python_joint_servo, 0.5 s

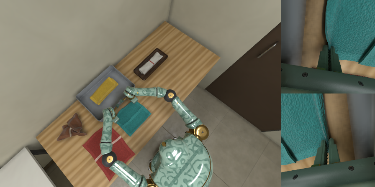R joints 123 13 -101 58 -110 107 -80, 693 -105 15, -3 2 -100, 100 -2 -3, 5. L joints 126 14 -105 61 -105 104 -75, 685 102 16, -2 -1 -100, -100 -4 2, 3. Torso joints 88. Base. Camera 382 69 1180, 25 -22 -94, -71 -70 -2
right.servo_j([2.152, 0.234, -1.759, 1.013, -1.919, 1.868, -1.389])
right.gripper.move(0.005)
left.servo_j([2.194, 0.241, -1.829, 1.071, -1.839, 1.814, -1.311])
left.gripper.move(0.003)
torso.move(0.088)
base.move(0.000, 0.000, 0.000)

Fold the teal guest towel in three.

right.servo_j([2.164, 0.255, -1.753, 1.054, -1.920, 1.866, -1.368])
right.gripper.move(0.007)
left.servo_j([2.210, 0.256, -1.827, 1.106, -1.841, 1.818, -1.293])
left.gripper.move(0.001)
